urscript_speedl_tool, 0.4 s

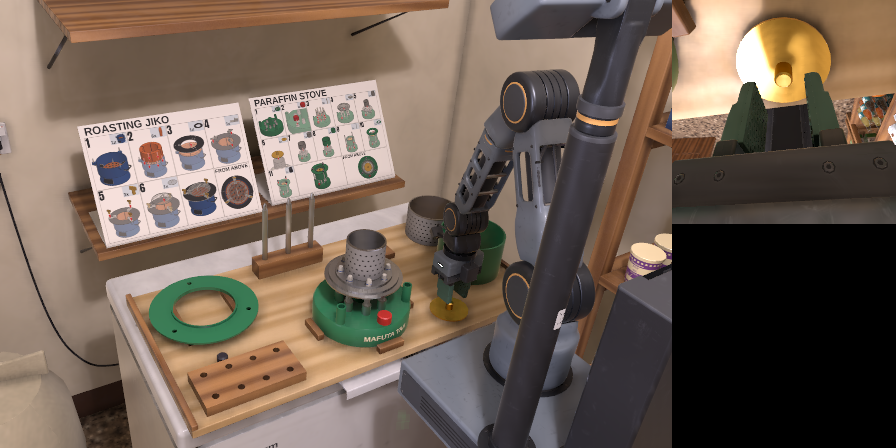R 299 850 1147, 0 100 0, 86 0 52, 34. Base. Camera 925, 3 52 86, 100 -5 0

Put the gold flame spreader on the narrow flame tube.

speedl(in_tool([0.006, -0.001, 0.068, 0.01, 0.02, 0.02]), a=5)
rq_move(162)
set_base([0.000, 0.000, 0.000])
